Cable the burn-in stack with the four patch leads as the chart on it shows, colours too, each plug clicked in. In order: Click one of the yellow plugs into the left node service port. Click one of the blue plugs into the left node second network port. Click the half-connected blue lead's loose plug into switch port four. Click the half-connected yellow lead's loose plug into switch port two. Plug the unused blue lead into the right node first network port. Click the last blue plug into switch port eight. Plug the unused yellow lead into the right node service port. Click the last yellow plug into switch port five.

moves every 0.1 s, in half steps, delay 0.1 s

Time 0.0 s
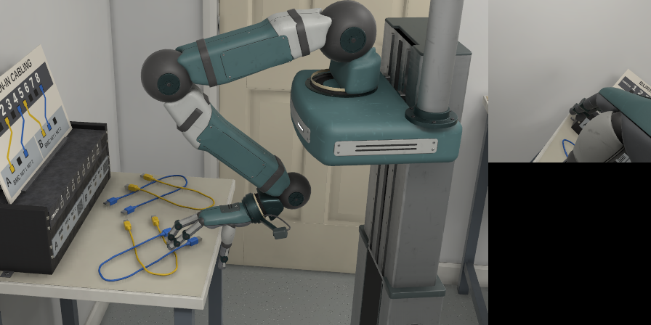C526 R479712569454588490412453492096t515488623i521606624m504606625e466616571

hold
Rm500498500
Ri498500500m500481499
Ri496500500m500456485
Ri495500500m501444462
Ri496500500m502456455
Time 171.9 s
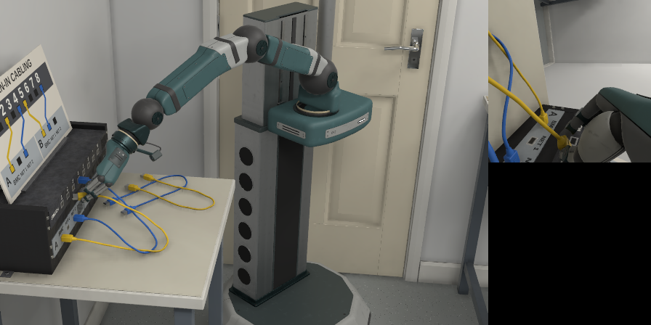C526 R412707619431572501498499400000t506535623i517556625m506545563e504642710

hold
Rt508521493i503480490
hold
Rt507521493
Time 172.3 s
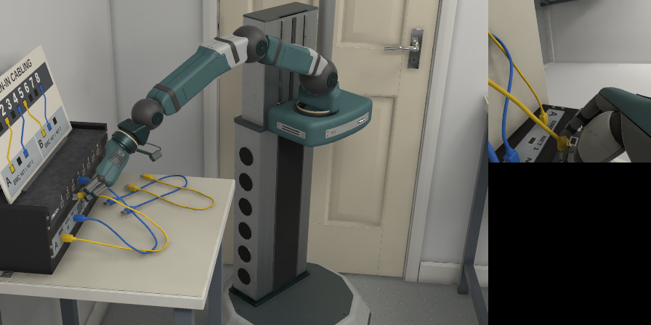C526 R412707619431572501498499400000t505535623i517555625m506545563e504642710

hold
hold
hold
hold
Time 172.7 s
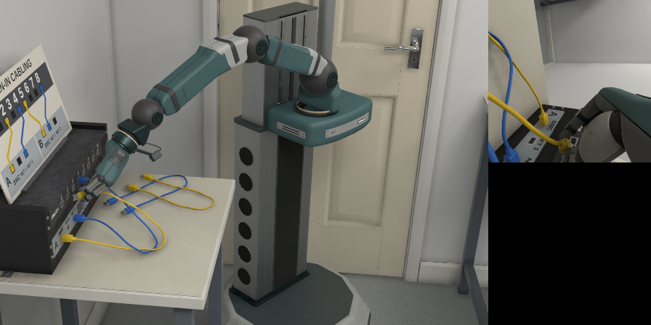C526 R412707619431572501498499400000t502535622i517553624m506545563e504642710

hold
hold
Rt510521493i503483492
Rt509519494i502485493
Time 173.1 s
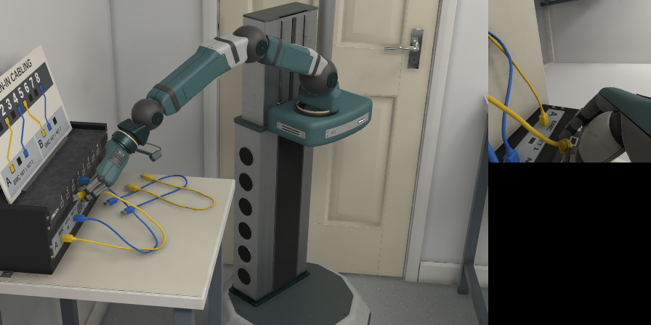C526 R412707619431572501498499400000t502535622i517553624m506545563e504642710

R501500502t509516496i503487495
R504500505t510513497i502489496
R505498503t511512498i502491497
R505498503t511510498i500493497
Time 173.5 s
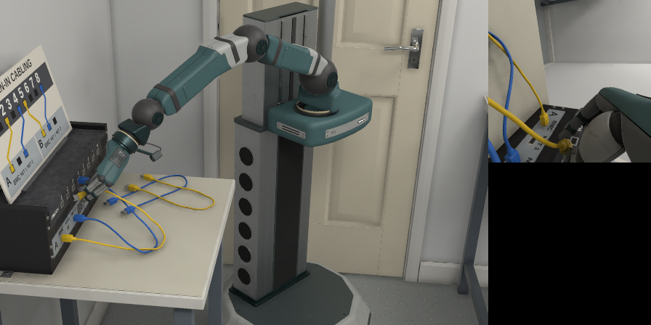C526 R412707620431572501498499400000t501536622i518553624m506545563e504642710

hold
R501500502t508510498i500493497
hold
Rt506510498
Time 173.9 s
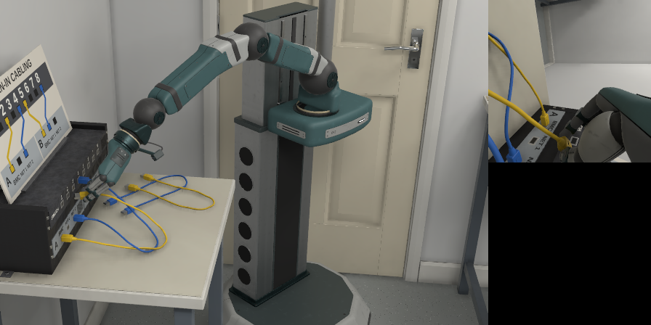C526 R413707620431572501498499400001t505534623i517555625m506545563e505641710

hold
Rt506510498
hold
Ri501492497
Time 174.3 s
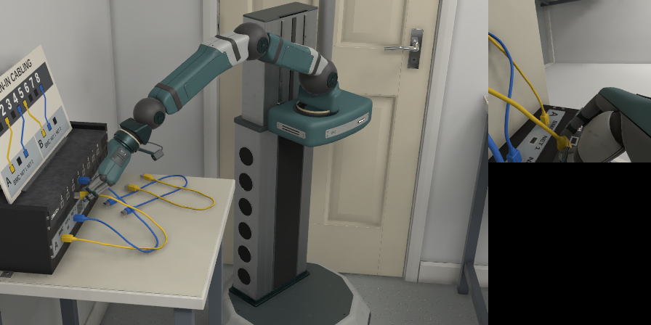C526 R413706620431572501498499400002t506534623i517556625m506545563e505641710

Rt505510498
Rt505509498
Ri501493498
hold
